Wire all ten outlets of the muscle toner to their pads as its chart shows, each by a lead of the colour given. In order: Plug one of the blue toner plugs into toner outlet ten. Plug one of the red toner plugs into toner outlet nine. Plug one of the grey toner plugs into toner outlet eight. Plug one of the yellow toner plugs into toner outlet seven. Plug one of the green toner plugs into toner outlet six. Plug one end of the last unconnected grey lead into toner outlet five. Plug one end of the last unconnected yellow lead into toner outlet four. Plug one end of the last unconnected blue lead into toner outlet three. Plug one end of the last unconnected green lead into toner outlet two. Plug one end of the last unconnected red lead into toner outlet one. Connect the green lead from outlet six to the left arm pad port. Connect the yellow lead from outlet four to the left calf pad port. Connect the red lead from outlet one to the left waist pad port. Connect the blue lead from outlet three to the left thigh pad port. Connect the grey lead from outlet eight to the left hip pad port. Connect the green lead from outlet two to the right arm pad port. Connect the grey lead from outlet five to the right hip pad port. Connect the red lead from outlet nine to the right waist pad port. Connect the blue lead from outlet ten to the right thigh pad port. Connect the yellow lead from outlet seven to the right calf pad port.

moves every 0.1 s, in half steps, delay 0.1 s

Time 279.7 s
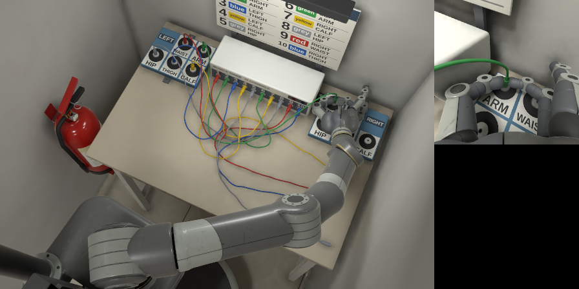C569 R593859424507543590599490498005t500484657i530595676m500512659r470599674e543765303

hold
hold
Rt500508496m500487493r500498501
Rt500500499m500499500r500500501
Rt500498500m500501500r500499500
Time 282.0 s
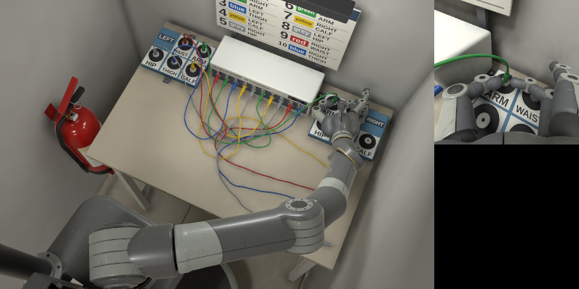C569 R593856418506544589600490498013t500480657i530595676m500517659r470598674e545758295

R490450427481496495500t500499501i500517491m500501501r500517490
R487448425469494493500i500519489r500519488
R484452428459492490500i500515489r500515489e477354515
R482458431453488488500i500511491r500510492e461354541
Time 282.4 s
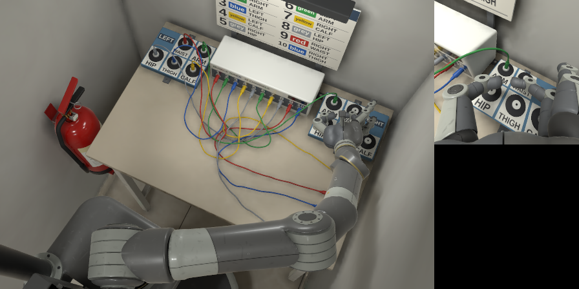C569 R591847404507555583599486500014t500480657i530610668m500517660r470613666e545740288

R481466428449486487500i500509492m500501500r500506495e446360572
R482474424446486484500i500507495r500504497
R482480421445484486500i500504497
R482486418445484486500
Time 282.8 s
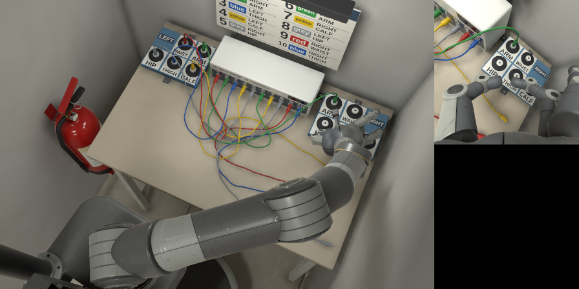C569 R587841387509580559596478515015t500480657i530623658m500518660r470624657e535711299

R484496415446482484500
R484508409446480484500
R483516406446480484500
R482520405448478481500
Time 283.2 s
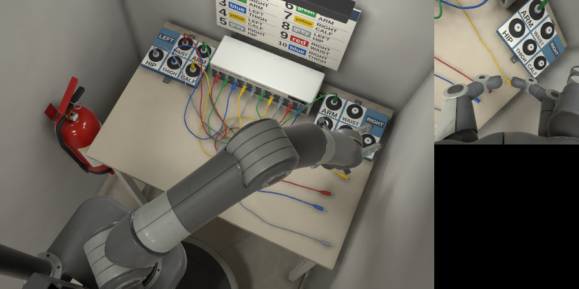C569 R583841366513596526590478537016t500480657i530625657m500518660r470625657e519697320

R483520404451476478500
R483518401452476476500
R486518401456472472500
R486518401460470470500
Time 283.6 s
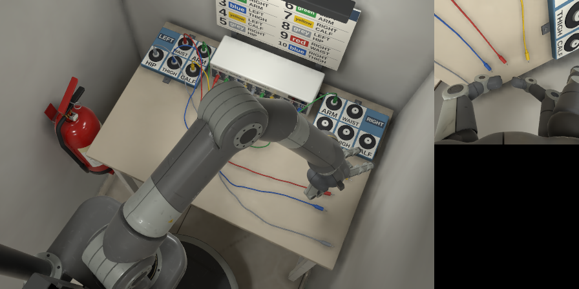C569 R579846341529595492577482561016t500480657i530624657m500518660r470625657e503698341

R486516401464470468500
R488514405468468463500
R489510416472470464500
R490508430477474468500
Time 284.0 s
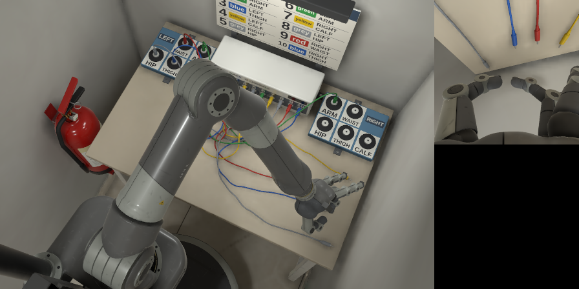C569 R576849319554582480556483581016t500480657i530624657m500518660r470625657e491711359

R494506451483482476500
R497502469490488484500e478556533
R500500484495492491500e489530517
Re494514508
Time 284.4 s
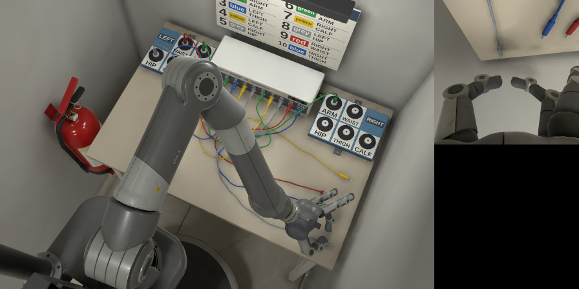C569 R575850310567571480543484589016t500480657i530624657m500518660r470625657e487722366

R500500500498500499500
hold
R500502500
R501516498
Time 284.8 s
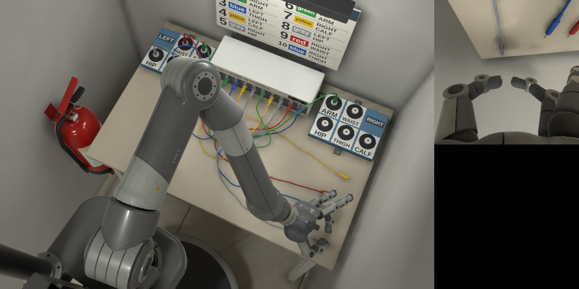C569 R575850309569570480542484589016t500480657i530624657m500518660r470625657e486723367

R503532500500502500500
R506552499500504500500
R507566498498504499500
R504560498498504499500
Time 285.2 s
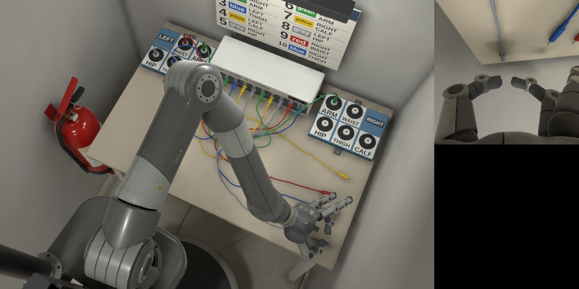C569 R576857309568570479543484589016t500480657i530624657m500518660r470625657e488731368

R500544500
R500528500
R501518498t500503500m500497500
R500510500t500505500m500495500
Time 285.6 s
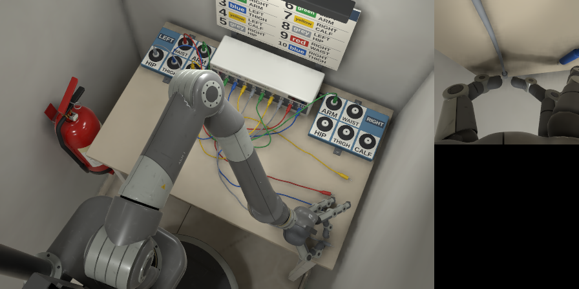C569 R577868308568569477545485588016t500480657i530624657m500518660r470625657e488743370

hold
R500500500t500504500m500495500
Rt500503500m500495500
Rt500503500m500495500
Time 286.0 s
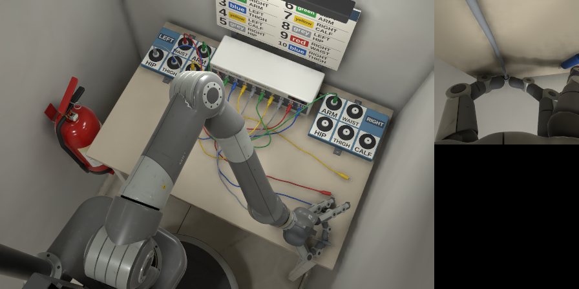C569 R577869308568569477545484588006t500484657i530624657m500513660r470625657e488743370

Rt500500499m500497498
Rt500505497i500496504m500490494r500497503
Rt500509494i500493506m500484489r500493506
Rt500512492i500493506m500480486r500491508
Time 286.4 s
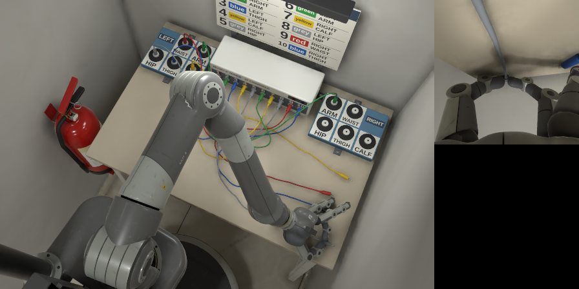C569 R577869308568569477545484588005t500484658i530624658m500512660r470624658e488743370

R500494500t500513491i500492506m500478485r500492506
R500484503t500515491i500492506m500476484r500492506
R501468511507502501500i500492506r500494504
R502454520514506501500i500492505r500498501
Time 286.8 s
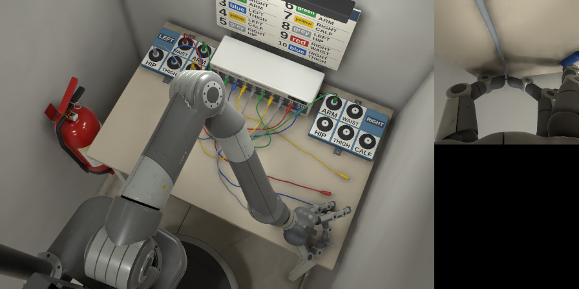C569 R577866309568570478545484588004t500485658i530613667m500512660r470609669e489738369

R503440534522510502500i500493504
R505432548527512504500
R506426562535514505500t500515490i500494503r500504497
R508426569539518506500i500493503
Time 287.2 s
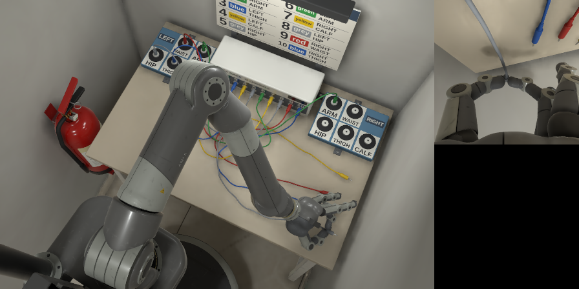C569 R577855316566573484551472581004t500485658i530605671m500512661r470603673e491721363

R509434572542520509500
R508448576544520510500i500494503
R508462582545522511500
R508474584547522512500
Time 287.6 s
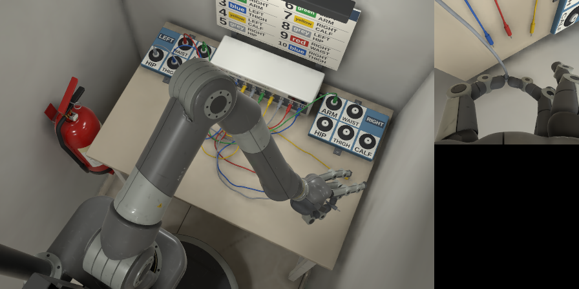C569 R578841332561579499563453561004t500485658i530598675m500512661r470602674e495697347

R509484587547522515500
R509492587547524518500
R509494587547524518500
R507492589548524521500
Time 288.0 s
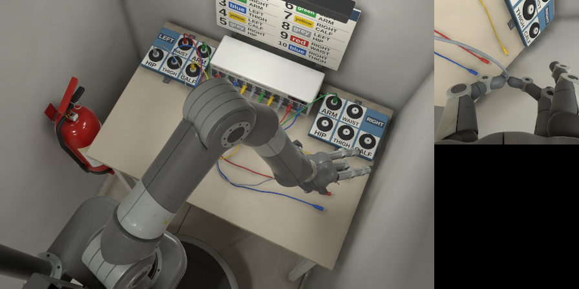C569 R580837354553583518579444525004t500485658i530595676m500512661r470602674e506689327

R508494589546522522500
R507500589545522524500
R507506589547524525500
R506512588545524527500
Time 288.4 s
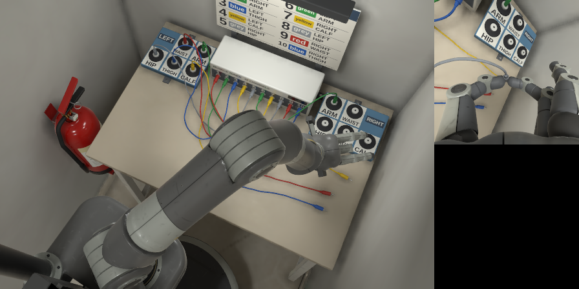C569 R581836372545582535588453496004t500485658i530595676m500512661r470602674e515692317

R506518588544522528500
R506522585543520530500
R506530575537518528500
R505538563532516524500
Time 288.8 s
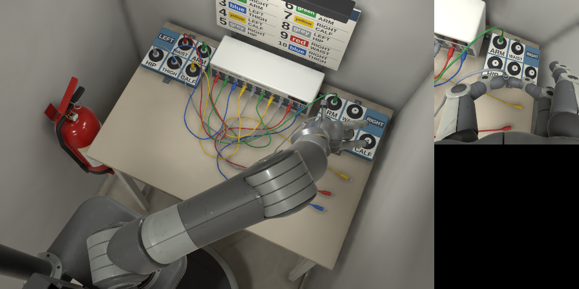C569 R583839391536577552592478469004t500485658i530595676m500512661r470602674e530705304

R502542548526512519500
R503544531518508512500
R500538516511504506500
R498530506
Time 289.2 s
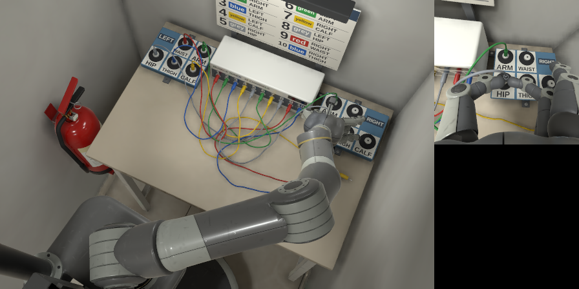C569 R584847402531572562590498457004t500485658i530595676m500512661r470602674e540723298

R499518502
R498512499
R500506500
hold
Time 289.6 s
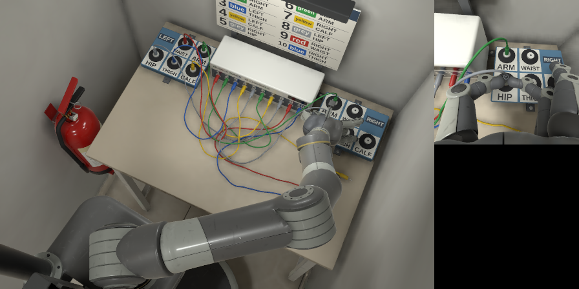C569 R584852403531571564590499457004t500485658i530595676m500512661r470602674e542729296

hold
hold
R498506499502500504500
R500512500503500505500
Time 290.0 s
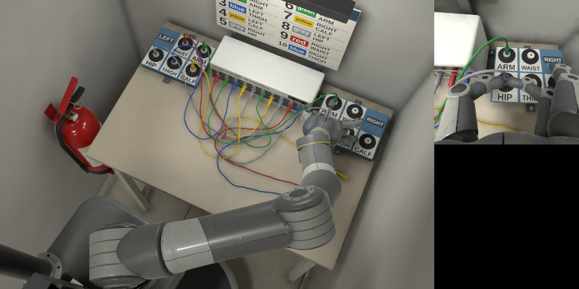C569 R583852403531571564590500457004t500485658i530595676m500512661r470602674e542729297

R500512500502500501500
R499510502500500497500
R496510502498500493500
R497508503498500493500
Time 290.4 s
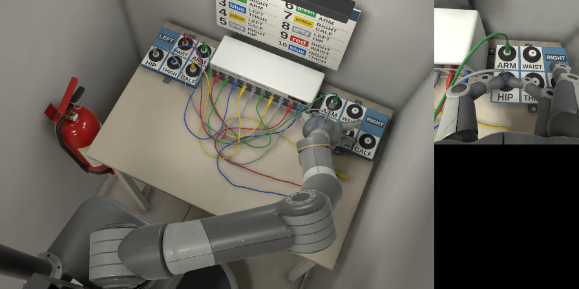C569 R583855403531570564590500457004t500485658i530595676m500512661r470602674e543732295

R500506500
hold
hold
hold
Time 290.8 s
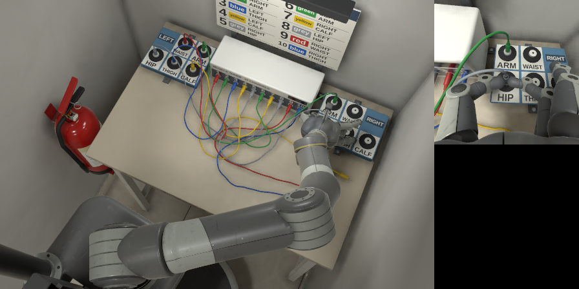C569 R583855403532570564590498457004t500485658i530595676m500512661r470602674e542733297

R501504498498500499500
R503506500497500497500
R503510500498500496500
R501512498498502496500
R501512498
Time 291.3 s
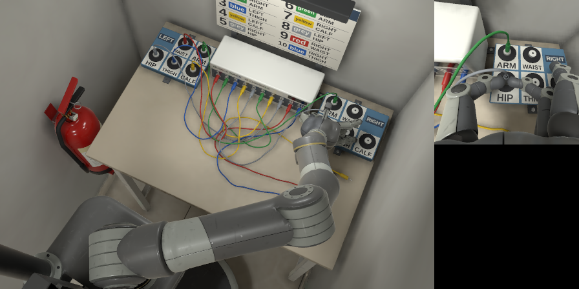C569 R583856403534570563590495457004t500485658i530595676m500512661r470602674e542732299

R501510498498500499500
hold
hold
R501504498m500475484r500506497
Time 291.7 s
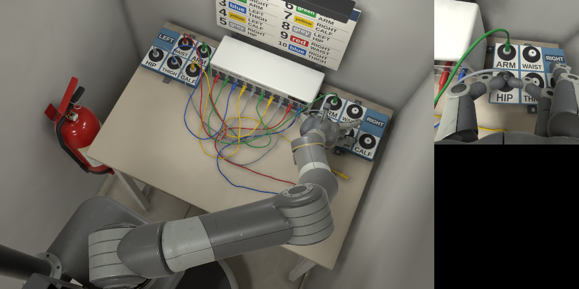C569 R583857403535570563590494457004t500485658i530595676m500512661r470602674e542733299

R501500498t500511493i500507496m500482488r500509494
Rt500502497i500517491m500495495r500514490
Rt500495500i500522487m500505499r500518486
Rt500494500i500519487m500507499r500514488
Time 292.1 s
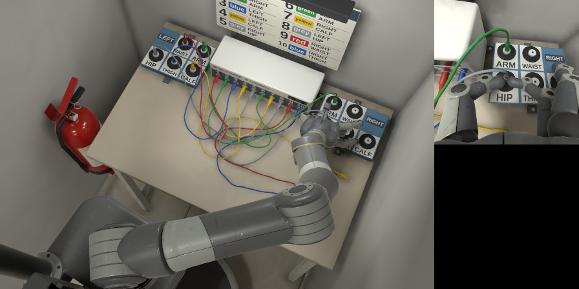C569 R584857403535570563590494457005t500484657i530607670m500512660r470613667e542732299

Rt500494501i500512491m500508501
R502498504497500497500t500497501i500508493m500504501r500504497
R505496509495500493500t500499500
R505496512495500491500
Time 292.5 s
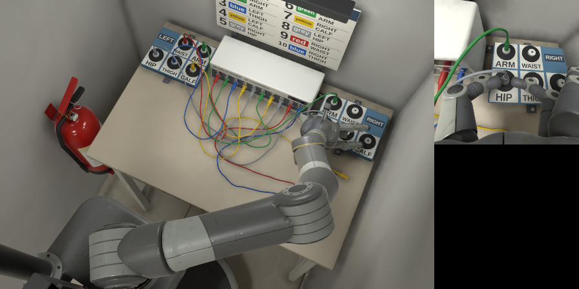C569 R584856403536570562590492457017t500479658i530623659m500519660r470625656e541731302

R505496509495500491500t500506500m500496500
R505500504m500495500
Rm500495500
Rt500499500m500495500
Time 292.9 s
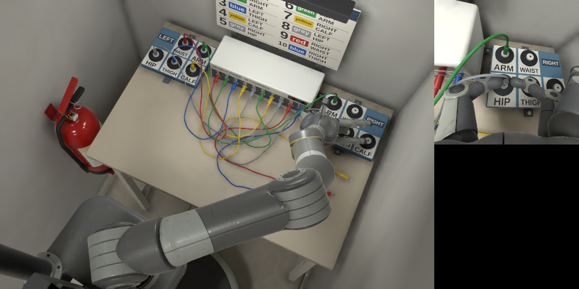C569 R585856405539570560589487457010t500483658i530624657m500515660r470625657e540730306

Rt500502498m500495497
Rt500509495i500494505m500485491r500496503
R499502502t500515491i500493506m500477485r500493506
Rt500517490i500492506m500475483r500493506
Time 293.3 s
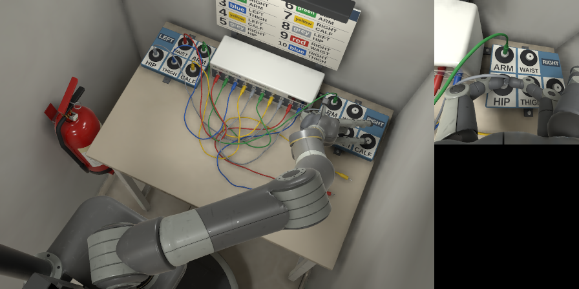C569 R585856405539570560589487457007t500483658i530622660m500513659r470622659e540730306

Ri500492506m500476484r500492506
Rt500517490i500492506r500492506
R501506498i500492505r500492506
R500512497i500492505m500476484r500492505
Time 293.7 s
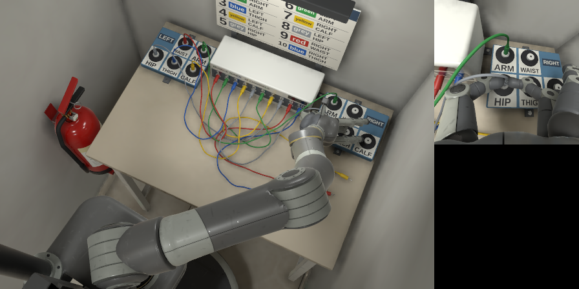C569 R585856405539570560589487457005t500483658i530612667m500512659r470613666e540730306

R501518496t500517490i500492505r500492505
R501524496i500492505r500493504
R501526496i500492504r500493504
R501526496
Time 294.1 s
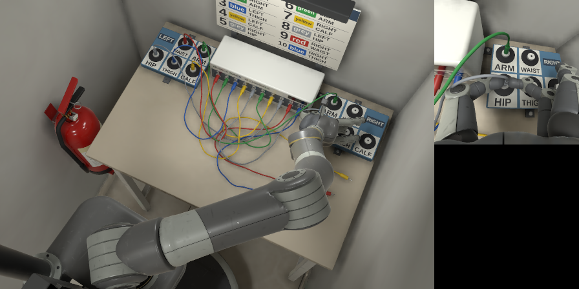C569 R585857405539570560589486457005t500483658i530603672m500512658r470605672e540731306

R501522496i500495502m500476485r500495502
R501524496
Ri500497501r500497501
Rr500497501
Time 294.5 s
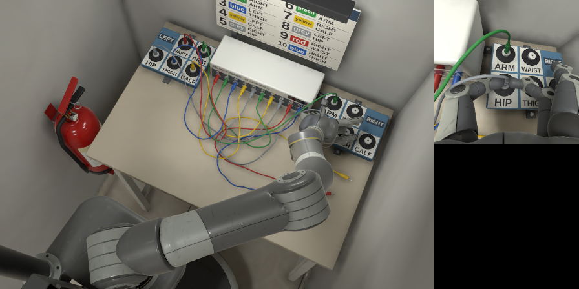C569 R585858405539570560589487457005t500484657i530595676m500512658r470597675e540732306

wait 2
R501512496t500516491i500501500m500477486
R501504496t500510494i500510495m500485492r500510495
Rt500501499i500522488m500499499r500517491
R501504498t500496500i500520488m500507501r500521487
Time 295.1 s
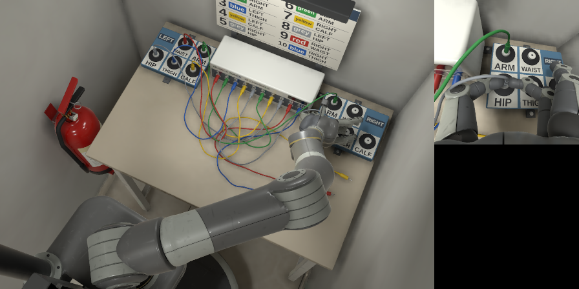C569 R585858405539570560589487457005t500483658i530597675m500512658r470597675e540731306

Rt500495500i500516489m500508501r500516489
Ri500512490m500507502r500514490
R500500500t500497500i500508493m500503501r500509493
Rt500499500m500500501
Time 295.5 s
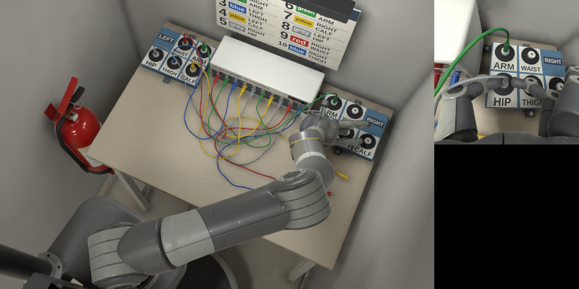C569 R585859405539570560589487457017t500479658i530620661m500519660r470620661e540732306

Rt500500501m500499500
hold
R499500502
Rt500501500
hold
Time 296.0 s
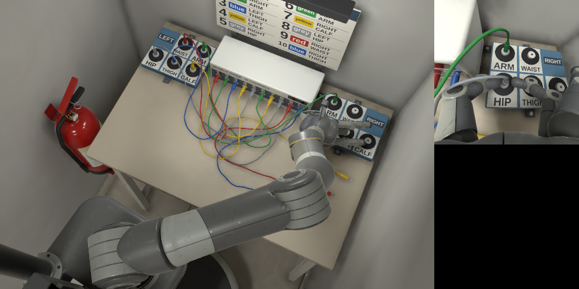C569 R585858405539570560589487457018t500478658i530624657m500519660r470625657e540731306

hold
R497498497t500501499i500500501m500498499
R495492493t500503498i500497503m500495497r500497502
R491482485t500501499i500500501m500498499r500499500
R485472477t500503499i500496503m500496499r500497502
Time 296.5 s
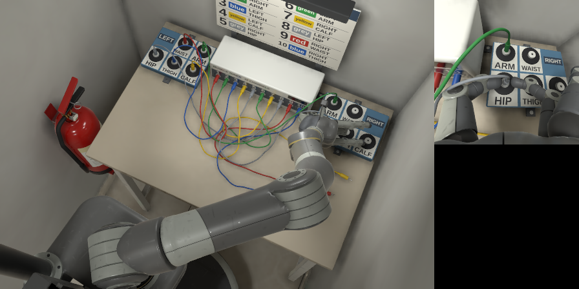C569 R584858404539570560589487457015t500479657i530624657m500517659r470624658e540731306

R479462465497500497500t500500501i500501499m500502502r500502498
R477452458491496495500i500503498
R480446455482492490500i500505496
R485446452475490487500i500503497
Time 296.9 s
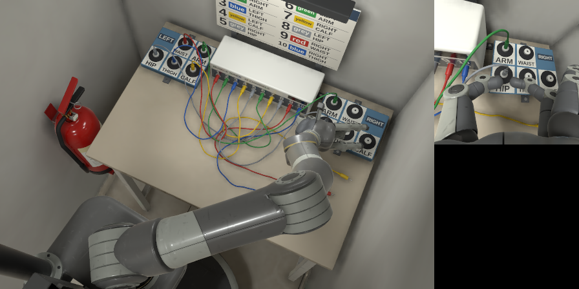C569 R580848396540572557590482460014t500481658i530623659m500517660r470624657e535714303

R491450454466486482500
R499456458458482479500e412410586
R502464463457484480500e411430590
R502474466460486483500e411450590
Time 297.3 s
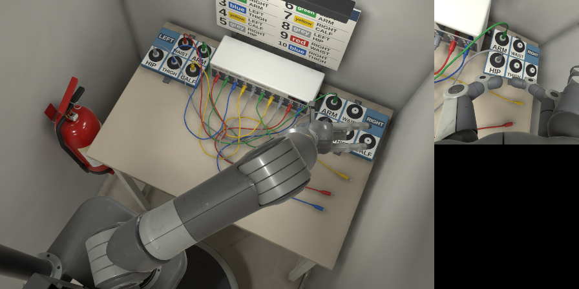C569 R578839387544578545590463475014t500480658i530624657m500518660r470624657e523699313

R502480466461486484500
R502486466462484487500
R501492467460484488500
R502498466459484487500
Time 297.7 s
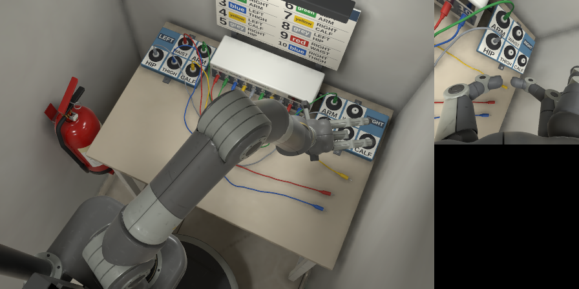C569 R578835378549582528586449499014t500480658i530624657m500518660r470624657e506691330

R502502466459484487500
R501508464458484489500
R500518459452482489500
R500526459449480489500
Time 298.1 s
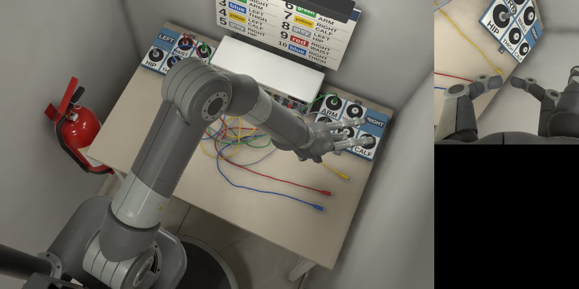C569 R579836370554584510580446526014t500480658i530624657m500518660r470624657e490695348

R500532459448480491500
R501536457447480493500
R500536456447480495500
R499532460448480497500
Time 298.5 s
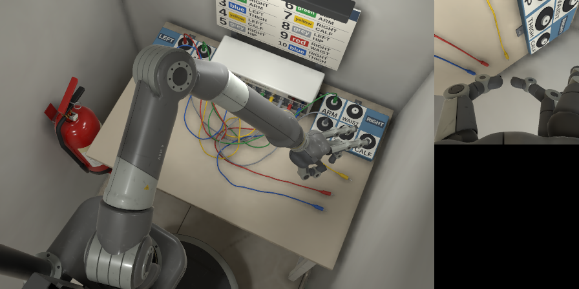C569 R579843358559580485569460560014t500480658i530624657m500518660r470624657e469719371

R499528466454484496500
R498524470463488498500
R498516480474490500500
R500508487484494500500
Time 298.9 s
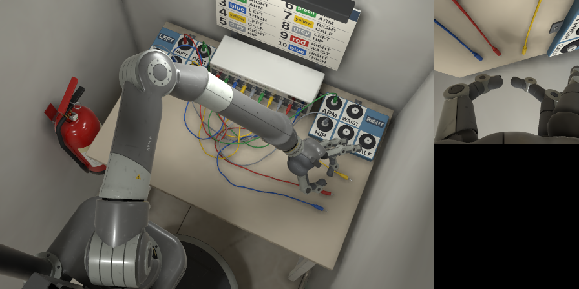C569 R579849351562572470562479576014t500480658i530624657m500518660r470624657e461734376

hold
R500502500498500499500
hold
hold
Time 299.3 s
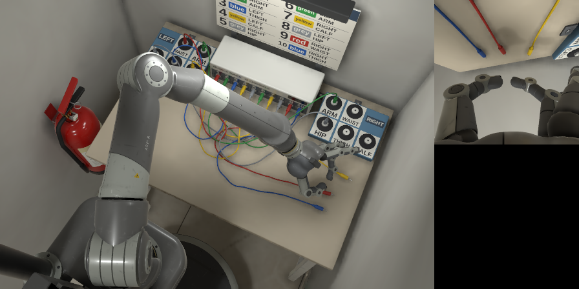C569 R579850349563570466560484579014t500480658i530624657m500518660r470624657e459738377

hold
hold
R500502497
hold
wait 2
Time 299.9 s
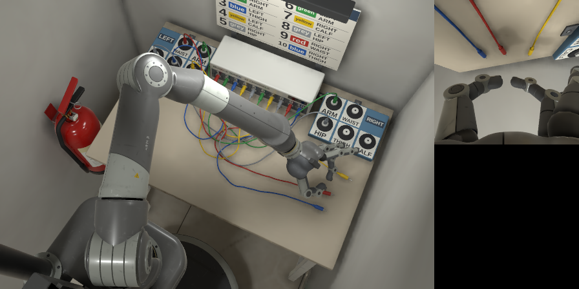C569 R579850349563570466560484579014t500480658i530624657m500518660r470624657e459738377

R501516498
R504536498500498500500
R507554495
R508564494500496500500
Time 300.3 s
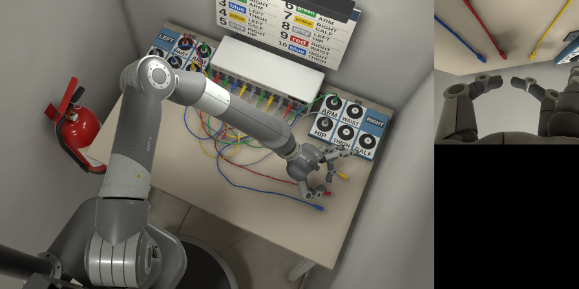C569 R579857348563570466559485579014t500480658i530624657m500518660r470624657e461744378

R505558497
R501544498
R501528498
R501516498t500504500m500496500
